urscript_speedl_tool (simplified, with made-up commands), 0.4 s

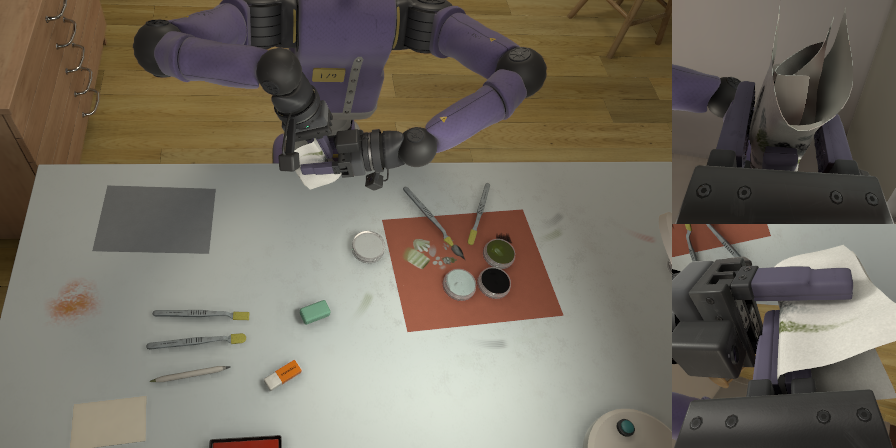R 48 737 629, 42 91 -1, -91 42 4, 2. L 25 755 629, -96 29 4, -4 0 -100, 38. Camera 958, 8 83 55, 100 -9 0

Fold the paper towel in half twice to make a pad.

right: speedl(in_tool([0.000, 0.001, -0.001, 0.00, 0.00, 0.00]), a=5)
right: rq_move(255)
left: speedl(in_tool([0.064, -0.002, -0.010, -0.02, 0.32, -0.01]), a=5)
left: rq_move(128)
